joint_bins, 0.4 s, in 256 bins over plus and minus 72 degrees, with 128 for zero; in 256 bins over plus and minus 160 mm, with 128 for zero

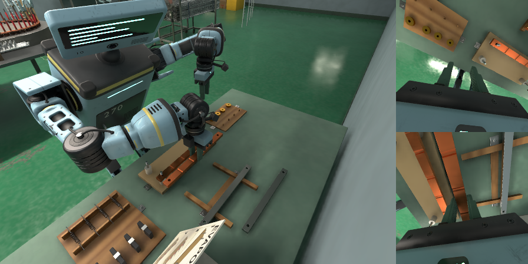R joints 122 11 -84 81 90 -96 -19, 536 -6 114, 0 0 -100, 100 -1 0, 24. L joints 148 63 -96 131 111 -95 83, 373 263 186, 0 0 -100, 25 -97 0, 40. Torso joints 353. Base. Camera 879 -412 674, -48 59 -65, 78 62 -2

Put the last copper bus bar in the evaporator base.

127 131 129 160 131 128 158 23 128 128 128 128 128 128 128 93 128 128 128 128
